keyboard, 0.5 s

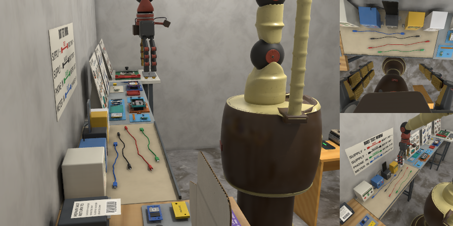R -89 219 1388, 1 100 1, -23 0 97, 131. Base. Camera 538, 0 27 96, 100 1 0

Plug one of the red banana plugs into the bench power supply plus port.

> d1 f97 s84 q39 x62
